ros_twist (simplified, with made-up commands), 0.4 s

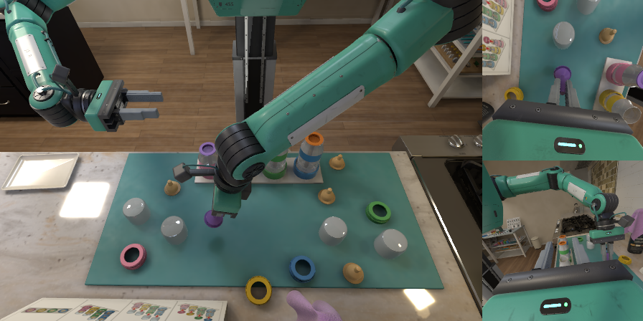R 480 -224 293, -1 100 0, 100 1 0, 40. L 634 -95 130, 0 -27 -96, -100 0 0, 11. Base. Camera 905 -28 668, -60 -3 -80, -1 100 -2

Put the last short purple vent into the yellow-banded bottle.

right_twist: {linear: {x: 0.000, y: 0.221, z: -0.011}, angular: {x: 0.03, y: 0.00, z: -0.01}}
right_gripper: {position: 0.070}
left_twist: {linear: {x: -0.083, y: 0.057, z: 0.080}, angular: {x: -0.70, y: 0.00, z: 0.01}}
left_gripper: {position: 0.006}
cmd_vel: {linear: {x: 0.000, y: 0.000}, angular: {z: 0.000}}
